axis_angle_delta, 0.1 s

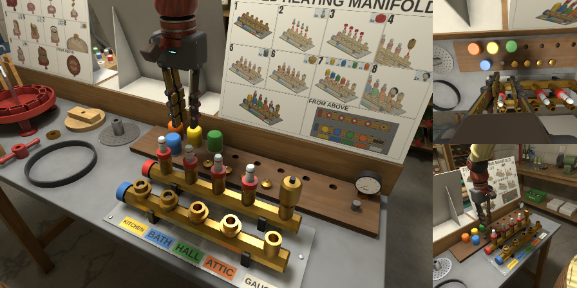R 578 -157 1005, -1 0 -100, -27 -96 0, 25. Base. Camera 86 -332 1322, 78 17 -60, 21 -98 -2

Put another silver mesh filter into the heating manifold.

position: 2.3 0.0 -4.6; rotation: 0.01 -1.00 0.01 0.7
base: 0.0 0.0 0.0
